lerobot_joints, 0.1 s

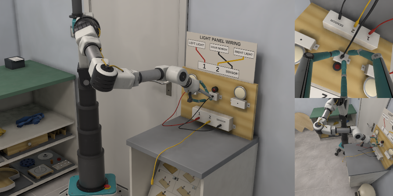R joints 24 72 -40 117 66 -31 -85, 625 -290 195, 65 48 -59, -57 82 4, 26, tips 0 -19 199, 17 10 200, -17 10 200. Torso joints 500. Base. Camera 101 -2185 927, 10 93 -35, 99 -11 0
{"j1.pos": 23.7, "j2.pos": 72.4, "j3.pos": -40.1, "j4.pos": 117.2, "j5.pos": 66.4, "j6.pos": -30.6, "j7.pos": -84.8, "grip.pos": 15, "thumb_x.pos": 0.0, "thumb_y.pos": -19.3, "thumb_z.pos": 199.3, "index_x.pos": 16.6, "index_y.pos": 9.8, "index_z.pos": 199.6, "middle_x.pos": -17.0, "middle_y.pos": 10.0, "middle_z.pos": 199.8, "t1.pos": 500.4, "forward.pos": 0.0, "left.pos": 0.0, "turn_left.pos": 0.0}

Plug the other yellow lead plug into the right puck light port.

{"j1.pos": 32.1, "j2.pos": 70.0, "j3.pos": -41.5, "j4.pos": 118.6, "j5.pos": 65.4, "j6.pos": -50.2, "j7.pos": -77.3, "grip.pos": 15, "thumb_x.pos": 0.0, "thumb_y.pos": -19.6, "thumb_z.pos": 199.4, "index_x.pos": 16.4, "index_y.pos": 9.8, "index_z.pos": 199.5, "middle_x.pos": -17.4, "middle_y.pos": 9.9, "middle_z.pos": 199.7, "t1.pos": 500.4, "forward.pos": 0.1, "left.pos": 0.1, "turn_left.pos": 0.0}
